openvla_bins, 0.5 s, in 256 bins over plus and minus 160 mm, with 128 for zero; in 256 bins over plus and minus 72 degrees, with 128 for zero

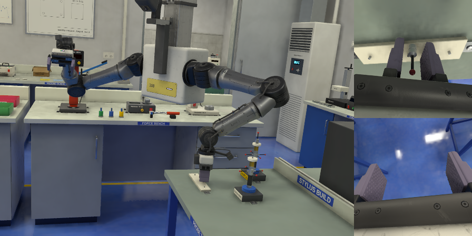R -539 -236 1761, 8 73 -67, -98 -7 -20, 94. L 111 243 1565, -8 97 21, -3 21 -98, 28. Base. Camera 1384, 8 -97 -21

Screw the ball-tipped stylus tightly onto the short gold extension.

128 128 128 128 128 128 255 128 128 128 128 128 128 1 128 128 128
